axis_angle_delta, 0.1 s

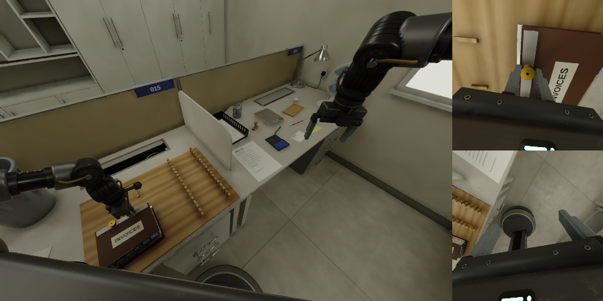R 568 -285 428, 0 0 -100, 0 -100 0, 110. L 343 464 99, 0 0 -100, -81 -59 0, 24. Base. Camera 130 10 776, 69 8 -72, 12 -99 0

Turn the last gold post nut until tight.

right position: 0.0 0.0 0.0
left position: 0.0 0.0 0.0; rotation: 0.00 0.00 -1.00 28.1; gripper: 0.0
base: 0.0 0.0 0.0
